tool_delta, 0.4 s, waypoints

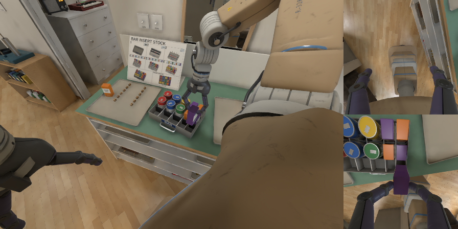R 95 429 415, -7 99 -12, 85 -1 -53, 29, tips 0 -23 146, 0 23 146. L -218 299 69, 0 100 0, 64 0 77, 126, tips 0 75 146, 0 -74 147. Base. Head -50 48. Camera 610, 0 75 67, 100 0 0

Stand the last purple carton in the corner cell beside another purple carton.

R506499542500500500485t500508497i500488497 L500500500 B500500500
